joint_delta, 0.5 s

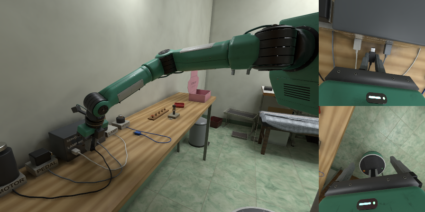R joints 95 30 -84 100 -85 98 -109, 571 -90 1109, 0 0 -100, 0 -100 0, 110. L joints 83 33 116 83 115 63 98, 303 846 851, 24 25 -94, 72 -70 0, 19. Torso joints 677. Base. Camera -331 712 1216, 92 -24 -30, -25 -97 0

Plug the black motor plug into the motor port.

R500500500500500500499500 L499501500494498499504481 B500500500
